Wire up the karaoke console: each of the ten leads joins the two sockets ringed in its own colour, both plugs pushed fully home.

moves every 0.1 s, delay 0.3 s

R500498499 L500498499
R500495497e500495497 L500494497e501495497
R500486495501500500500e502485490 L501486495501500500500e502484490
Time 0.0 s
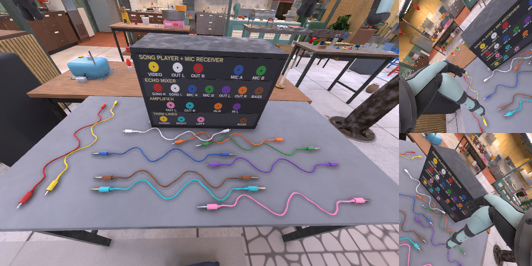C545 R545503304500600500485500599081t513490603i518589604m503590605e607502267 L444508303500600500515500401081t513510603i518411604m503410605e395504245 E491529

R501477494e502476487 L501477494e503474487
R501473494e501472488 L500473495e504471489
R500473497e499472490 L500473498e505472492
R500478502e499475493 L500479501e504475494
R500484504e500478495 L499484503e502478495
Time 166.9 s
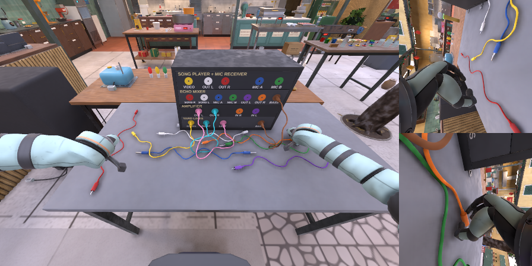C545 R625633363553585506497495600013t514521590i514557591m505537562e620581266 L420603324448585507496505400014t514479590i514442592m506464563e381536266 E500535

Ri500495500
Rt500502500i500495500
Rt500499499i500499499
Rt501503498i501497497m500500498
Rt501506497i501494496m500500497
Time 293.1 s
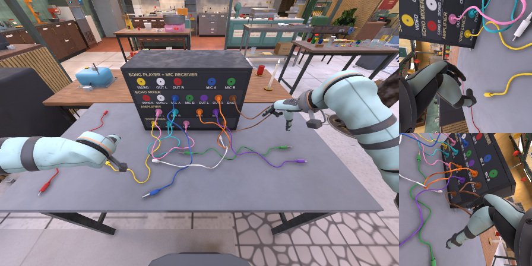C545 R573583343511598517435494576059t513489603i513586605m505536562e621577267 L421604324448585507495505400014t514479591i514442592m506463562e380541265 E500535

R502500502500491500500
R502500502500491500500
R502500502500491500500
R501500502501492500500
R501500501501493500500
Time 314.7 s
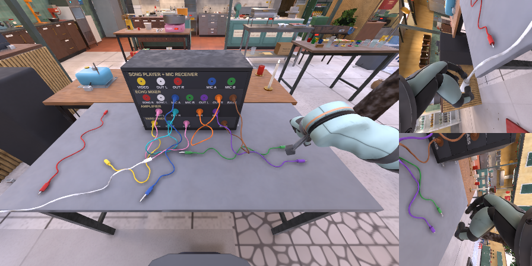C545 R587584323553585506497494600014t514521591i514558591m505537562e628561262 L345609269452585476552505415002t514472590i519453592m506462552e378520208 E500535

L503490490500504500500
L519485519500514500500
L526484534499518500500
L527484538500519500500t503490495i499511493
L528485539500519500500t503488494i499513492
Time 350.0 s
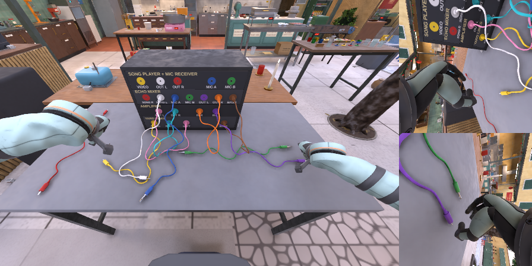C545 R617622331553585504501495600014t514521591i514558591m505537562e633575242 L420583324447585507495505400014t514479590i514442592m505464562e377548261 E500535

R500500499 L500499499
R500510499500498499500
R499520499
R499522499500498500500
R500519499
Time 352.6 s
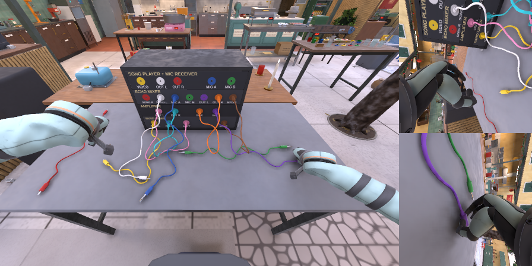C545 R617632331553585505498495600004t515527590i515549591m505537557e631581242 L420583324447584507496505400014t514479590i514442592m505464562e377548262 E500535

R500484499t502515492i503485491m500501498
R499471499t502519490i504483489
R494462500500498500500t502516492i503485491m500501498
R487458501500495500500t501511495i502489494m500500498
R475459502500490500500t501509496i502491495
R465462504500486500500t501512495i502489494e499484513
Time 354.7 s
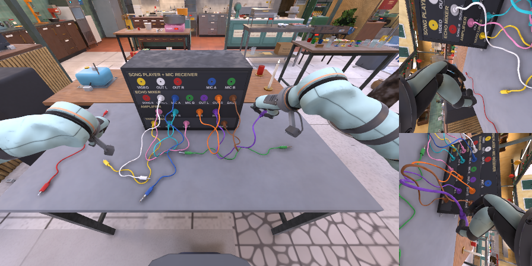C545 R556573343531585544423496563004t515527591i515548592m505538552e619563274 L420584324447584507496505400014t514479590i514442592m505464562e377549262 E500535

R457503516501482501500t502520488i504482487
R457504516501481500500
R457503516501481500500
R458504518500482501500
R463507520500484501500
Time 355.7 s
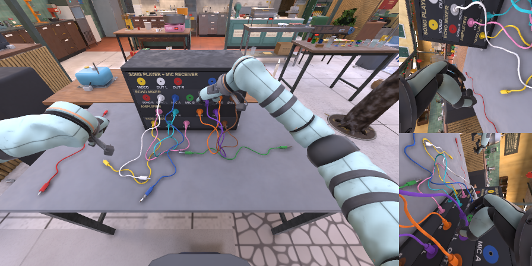C545 R510577363497585553400495503004t515527591i516548592m505538552e583569296 L420584324447584507496505400014t514479590i514442592m505464562e377548261 E500535

hold
Rt501516491i503485490
Rt501512494i502489494
Rt501509495i502491495
hold
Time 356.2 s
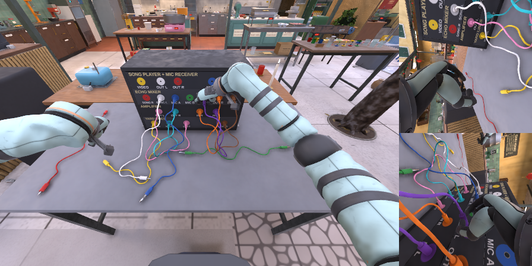C545 R508583372496585553400494501004t515527591i516548592m505538552e577570298 L420584324447584507496505400014t514479590i514442592m505464562e377548261 E500535

R502498499
hold
R502498499
hold
hold
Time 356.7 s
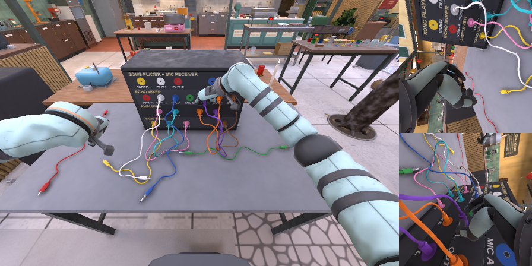C545 R509583372496585553400495501003t515527590i518548592m505538552e577571298 L420584324447584507496505400014t514479590i514442592m505464562e377548261 E500535

hold
R501497502
R501496505
R501497504
hold
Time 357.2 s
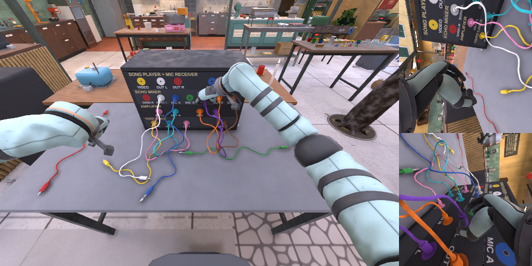C545 R509583372496585553400495501003t515527590i518548592m505538552e577571298 L420584324447584507496505400014t514479590i514442592m505464562e377548261 E500535

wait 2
R501498499
R501498501
R500498502
R500498503t502509497i499490494
R500498503
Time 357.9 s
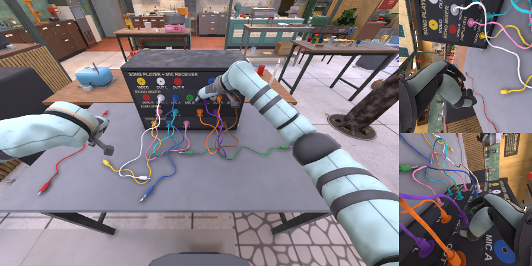C545 R509583374496585553400495501003t515527590i518548592m505538552e576569298 L420584324447584507496505400014t514479590i514442592m505464562e377548261 E500535

R500498502
Rt502512494i502489493
Rt503514493i503488492
Ri502487491
Ri499487491
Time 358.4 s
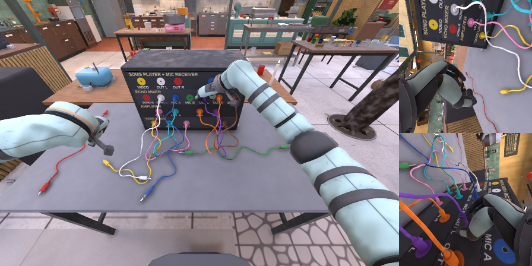C545 R509582376496585553400495501004t515526591i515548592m505538552e574568299 L420584324447584507496505400014t514479590i514442592m505464562e377548261 E500535

R501498499t502515492
Rt502517490i503484489
Rt502519489i504483488
Rt501518490i503484488
R502498501t502520489i504482487
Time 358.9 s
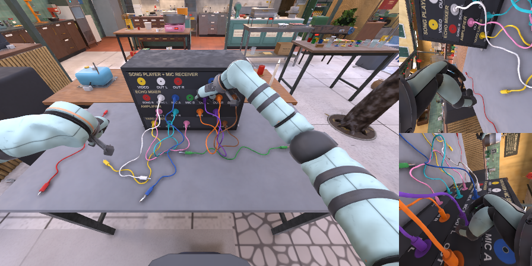C545 R509582376496585553400495501004t517527591i516548592m505538552e574568299 L420584324447584507496505400014t514479590i514442592m505464562e377548261 E500535

R502499502t502522486i505480485
R502499503t502524484i505479483
R503499504
R503499505
R503499505
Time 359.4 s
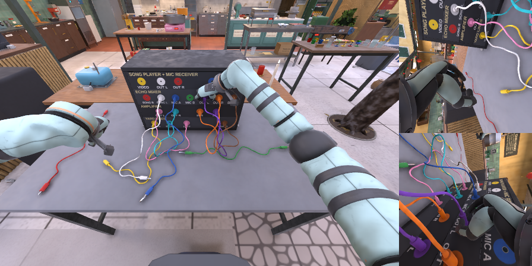C545 R509582377496585553400494501003t517527591i515548592m505538552e573568299 L420584324447584507496505400014t514479590i514442592m505464562e377548262 E500535

R503499505
R504499506
R504500507
R504500507
R504499506
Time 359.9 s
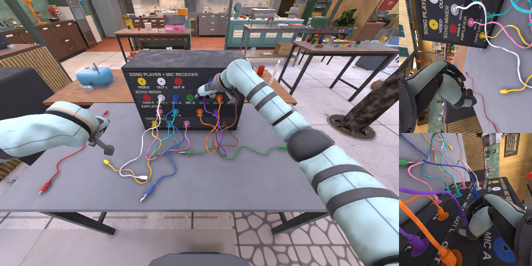C545 R509582379496585553400495500003t517527591i516549592m505538552e572567300 L420584324447584507496506400014t514479590i514442592m505464562e378549262 E500535

R504499507
R504499509
hold
R504500507
R504500507
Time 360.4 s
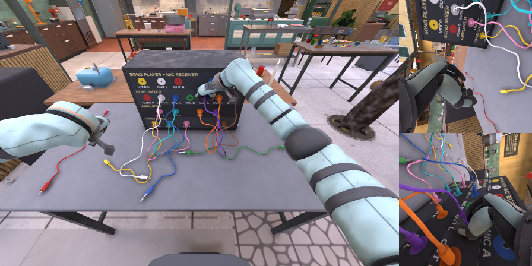C545 R509582381496585553400495500003t519528591i516549592m505538552e570566301 L420584325447584507496506400014t514479590i514442592m505464562e378549263 E500535

hold
hold
R504500502t498514493i502486492
R503500498t500501500i500498500
R503500498t500499500i500501500
R502500498t500498500
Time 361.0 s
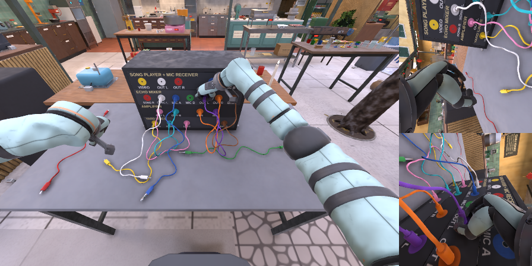C545 R509582382495585553400495500003t521528590i516549592m505538552e569566302 L420584325447584507496506400014t514479590i514442592m505464562e378549264 E500535

Rt500497500i500502499
Rt500497500i500502500
Rt498493500i499508499m500499503
Rt496496500i499508500m500498506
Rt495497500i499505500m500498506
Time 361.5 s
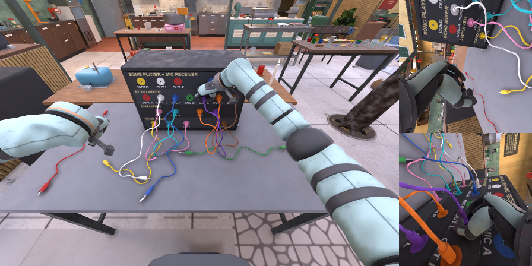C545 R509583380496585553400495501006t521525590i516551592m505538552e570566300 L420584324447584507496505400014t514479590i514442592m505464562e377548261 E500535

R502495496t495500500m500499506
R502486490t497500500m500501505
R502479483500502500500
R501479472500506500500
R502482463500510500500
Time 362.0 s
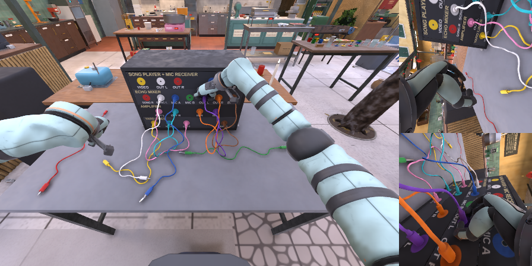C545 R509581379496585553400495501013t515521590i515558592m505535559e571566300 L420584324447584507496505400014t514479590i514442592m505464562e377548261 E500535

R503488459500514500500
R506492460500517500500e522502493
R514494465499518500500e521501493
R522496472499518500500
R529498479499518500500 L501498499
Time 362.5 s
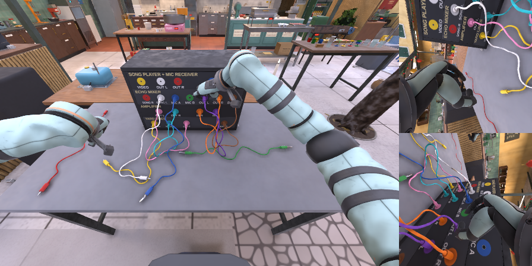C545 R510573362506584554402495519014t515521590i515558592m505537562e583566297 L420584324447584507496505400014t514479590i514442592m505464562e377548261 E500535

R533498483499517500500
R534498484499518500500
R534499484499518500500
R533499484500518500500
R534499484500518500500
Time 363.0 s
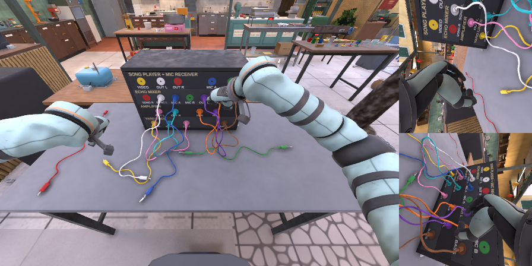C545 R524572349523585548414495550014t515521590i515558592m505537562e595565293 L420584324447584507496505400014t514479590i514442592m505464562e377548261 E500535

R535500484499518500500
R536502484499518499500
R537503485499519499500
R538505485499519500500
R539507484500518500500
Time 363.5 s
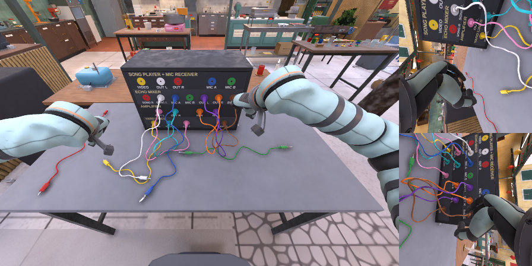C545 R543572340537585538436494576014t515521590i515558592m505537562e608560286 L420584324447584507496505400014t514479590i514442592m505464562e377548261 E500535

R540509484500518499500e519496480
R541511485499518499500
R542511485499518500500
R542511485500518500500
R539511485500517500500
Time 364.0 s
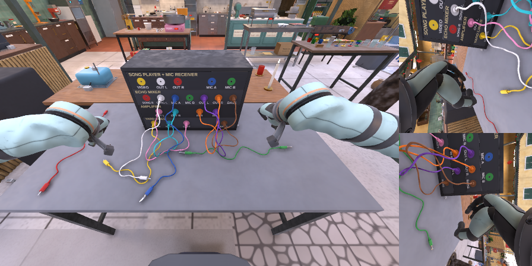C545 R565577332548585523465494594014t515521590i515558592m505537562e619555275 L420584324447584507496505400014t514479590i514442592m505464562e377548262 E500535

R532509488499514500500
R523506491499511499500
R512502495
hold
hold
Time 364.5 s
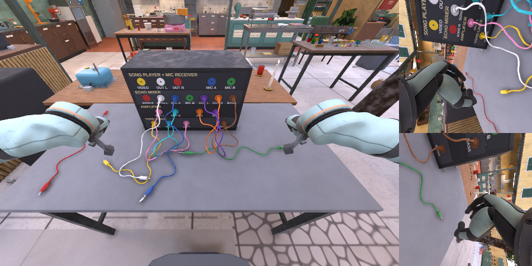C545 R585583324552585507494495600014t515521590i515558592m505537562e628551262 L420584324447584507496505400014t514479590i514442592m505464562e377548262 E500535

hold
hold
hold
R499499499
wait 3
Le500493500
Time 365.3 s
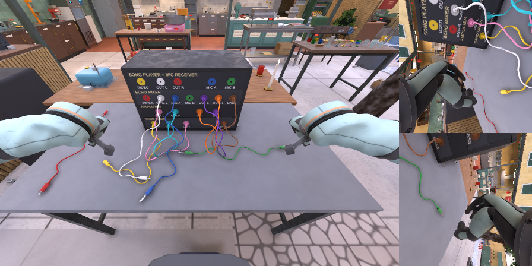C545 R587584324553585505497495600014t515521590i515558592m505537562e629550261 L420584324447584507496505400014t514479590i514442592m505464562e377549262 E500535

Le502483500
Le503478500
Re500501501 Le503478499
Le504479499
Le505480500
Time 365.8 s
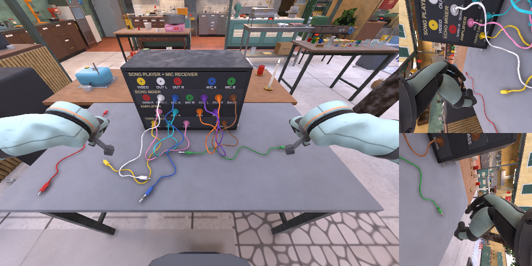C545 R587584324553584506497495600014t515521590i515558592m505537562e629550260 L420584324446584507496505400014t514479590i514442592m505464562e377545261 E500535

Le505481500
hold
hold
hold
L514505500t500498500i500502500
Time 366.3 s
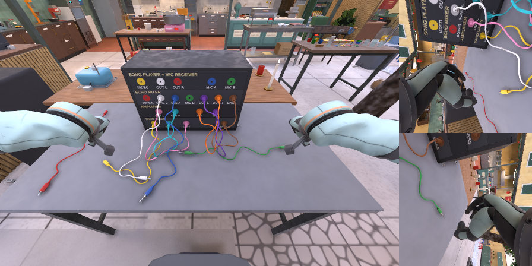C545 R587584324553585505497495600014t515521590i515558592m505537562e629550261 L420584324446584507496506400014t514479590i514442592m505464562e379533260 E500535

L529511502500500499500t501495500i501505500e517501530
L540514503i501505500e527504541
L547516504t500496500i501505500e534507546
L550518503i501505500
L549519503i500505500
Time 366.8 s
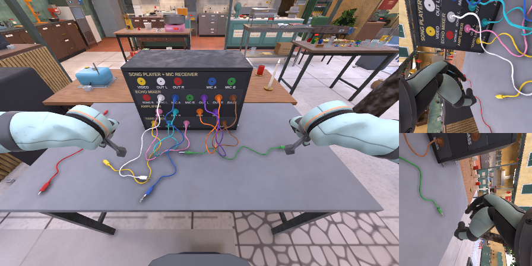C545 R587584324553584505497495600014t515521590i515558592m505537562e629550261 L429587325447585507496505400010t515477591i515445592m505464562e383532267 E500535

L549518503500501499500t500499500i500505500
L549518502t500498500
L549518503t500497500
L548519504t500496500
L545522508t500496500
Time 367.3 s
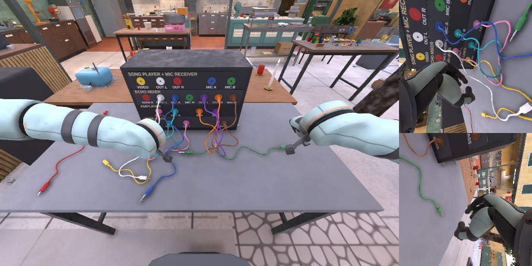C545 R587584323553585505497495600014t515521590i515558592m505537562e629550260 L456598327447585507496505400003t515473591i515452592m505464562e404536289 E500535

L542524513500501499500t500497498i501504498
L535528520t500499500i500501500
L528530526t500499500
R498498499 L520527525i500498501
L513520519i500499500
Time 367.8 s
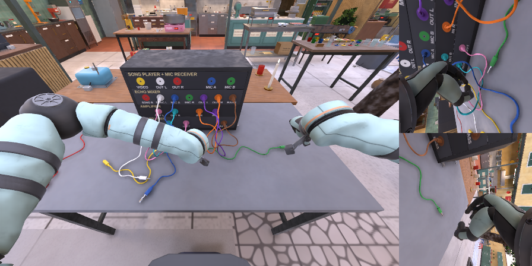C545 R587584323553585505497495600014t515521590i515558592m505537562e628550260 L481611333447585506495505400000t515469590i516454591m505464562e431545301 E500535

L506510510
L500502503
hold
hold
hold
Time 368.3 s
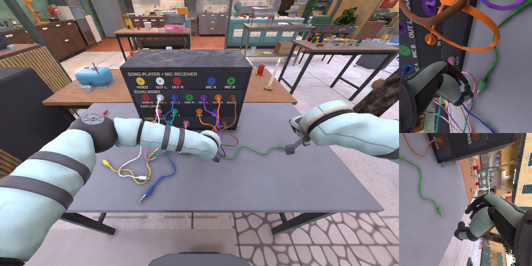C545 R586584323553585505497495600014t515521590i515558592m505537562e628550260 L490622342447585506495505400000t515468590i516453592m505464562e443557302 E500535

hold
L499498500
L498498501
L498499500
hold
hold
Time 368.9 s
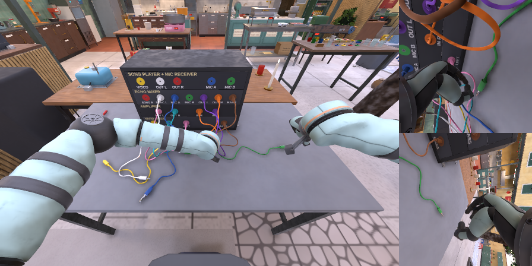C545 R586584323553585505497495600014t515521590i515558592m505537562e629550260 L489622343448585507495505400000t515468590i516453592m505464562e442558302 E500535

hold
L499501499t500506500i499494500
L499504499500501500500t499511501i498489500
L499507499
L499509499
L499509499t500503500
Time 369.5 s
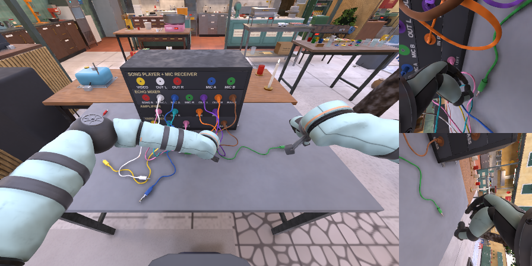C545 R586584323553585505497495600014t515521590i515558592m505537562e629550260 L489623343448585507495505400000t515469590i516452592m505464562e442558302 E500535

L499508498t500501499
L499506498
L499506499
L499506499500501500500
L499506499
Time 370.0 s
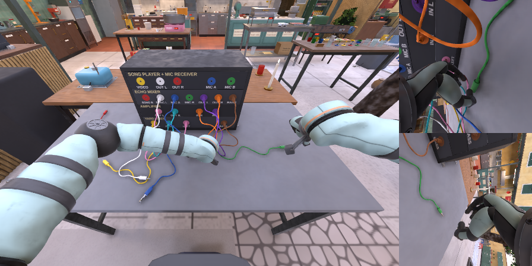C545 R586584323553585505497495600014t515521590i515558592m505537562e629550260 L489628343448585507494505400014t514479591i514442592m505464562e443562302 E500535

L499505499
L499503499
L500501499
hold
hold
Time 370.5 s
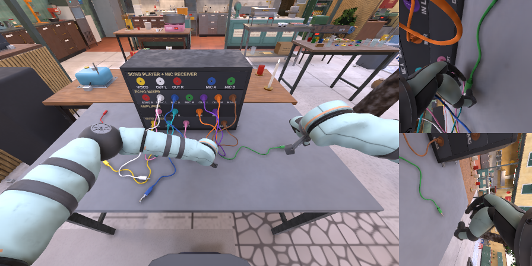C545 R586584323553585505497495600014t515521590i515558592m505537562e629550260 L489632343448585508493505400014t514479590i514442592m505464562e443564301 E500535

Lt500497500i500503500
Lt501495500i501505500
Li501505500
Li501505500
Li500505500
Lt500499500i500505500
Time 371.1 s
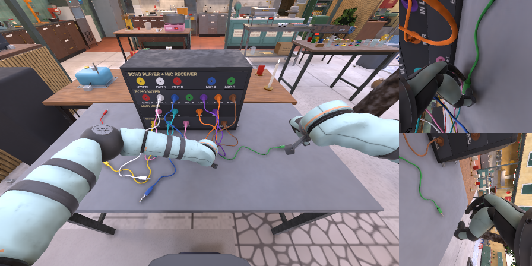C545 R586584323553585505497495600014t515521590i515558592m505537562e629550260 L489633343448585508493505400011t514477590i514444592m505464562e443565301 E500535

Lt500498500i501505500
Lt500500499i501503498
Lt500496498i501506497m500500498
Lt500492496i501508495m500500497
Lt501491497i501508496
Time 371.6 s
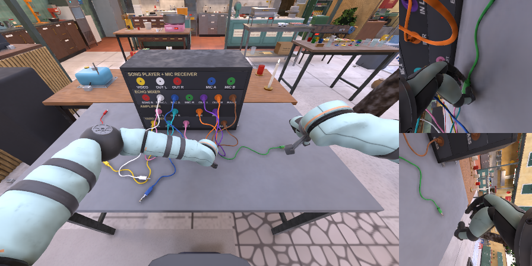C545 R586584323553585505497495600014t515521590i515558592m505537562e628550260 L489632343448585508493505400005t515474591i515450592m505464562e443565301 E500535

Lt501492497m500500497
Lm500500497
hold
Lt501492497i502508496m500500497
L499497497t501490496i502510495
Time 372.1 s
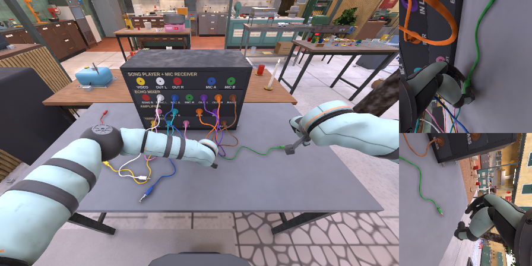C545 R586584323553585505497495600014t515521590i515558592m505537562e629550260 L489633343448585508493505400003t515474590i515452592m505464559e443565301 E500535

L499488489t502484492i503515490m500500498
L499478480t502481489i503518487m500499498
L500471470500504500500t503480488i504519486
L501468462500508500500
L502465460500511500500t503481489m500499499
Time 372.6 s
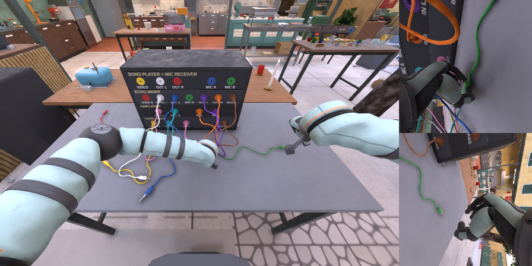C545 R586584323553585505497495600014t515521590i515558592m505537562e628550260 L489631341448585508493505400003t515473590i516452592m505464555e443563301 E500535

L502463464500514500500
L502460477499516501500
L501458492499517501500
L500457506500518500500
L498459515500518500500
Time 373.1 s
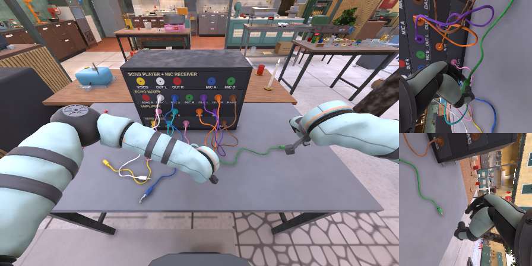C545 R586584323553585505497495600014t515521590i515558592m505537562e629550260 L490614323451585517476506403002t515472590i515452592m505462553e437550302 E500535

L498464518500518500500
L499470518500519500500
L499477518500519500500
L499482518501518500500
L498488518501518500500
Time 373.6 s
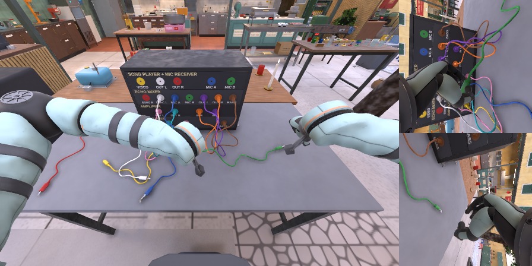C545 R586584323553585505497495600014t515521590i515558592m505537562e629550260 L491592327459585532445505417003t515472590i515452592m505462553e423542299 E500535

L498492517500519500500
L499494517500519500500
L499494518501518500500
L499494517501518500500
L498495517500519500500
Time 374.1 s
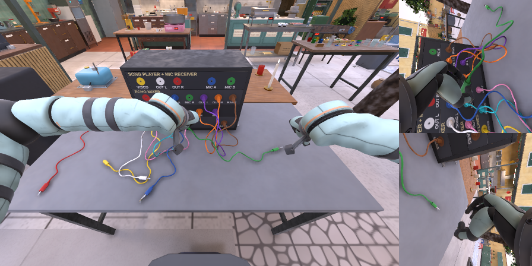C545 R587584323553585506497495600014t515521590i515558592m505537562e629550260 L492584338472585544419504441002t515472590i515452592m505462553e411544295 E500535

L499494517500519500500
L499494518500519500500
L499494518500518500500t502482490
L499495519501517500500
L499499523501514499500
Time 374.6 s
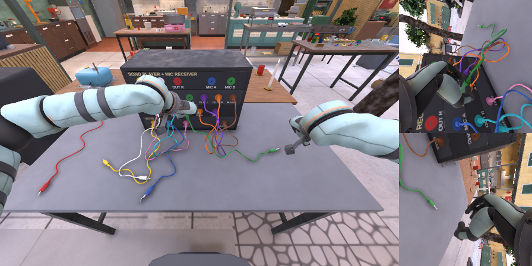C545 R587584323553585506497495600014t515521590i515558592m505537562e629550260 L492582349489585551404504472002t515472590i515452592m505462553e407547293 E500535

L499503527501509499500
L499506527501504500500
L500506523
L500502512
L499499503
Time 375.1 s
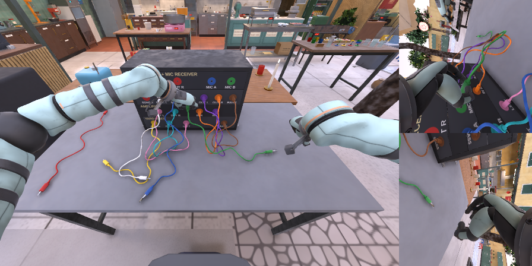C545 R587584323553585506497495600014t515521590i515558592m505537562e629550260 L492581362504585552400505499002t515472590i515452592m505462553e411551295 E500535

hold
hold
hold
hold
hold
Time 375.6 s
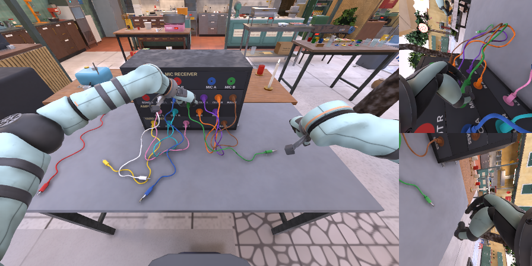C545 R587584323553585506497495600014t515521590i515558592m505537562e629550260 L492583368505585552400505501002t515472590i515452592m505462553e415553297 E500535

hold
L500499499498500500500
L500499500496500500500
L501499501495500500500
L501500502495500500500
L500500501496500500500
